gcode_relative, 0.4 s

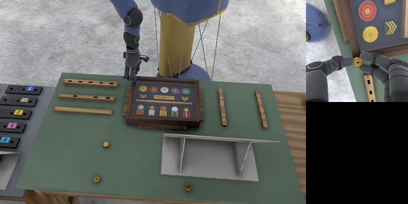R 309 -705 61, 0 0 -100, 57 -82 0, 13, tips 0 -19 158, 15 16 159, -15 16 159. Base. Camera 1185 -1227 1094, -50 38 -78, 59 81 1

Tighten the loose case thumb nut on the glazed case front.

G91 G1 X0.7 Y-0.4 Z0.4 A0.1 B0.1 C-2.9 S0.4
